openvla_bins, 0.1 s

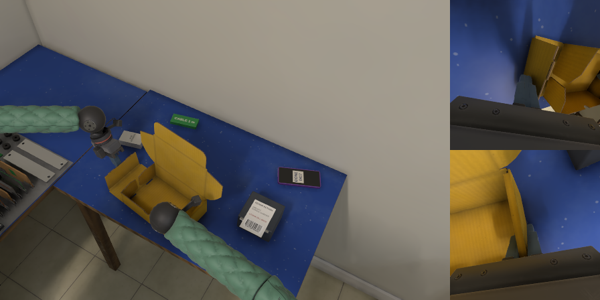R -111 241 1250, 26 25 93, 79 50 -36, 9. L -375 60 1349, 27 77 58, 74 22 -64, 0. Base. Camera 1154, 5 -62 -78

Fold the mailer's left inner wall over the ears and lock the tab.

128 128 128 128 128 128 14 129 129 128 131 126 130 1 128 128 128
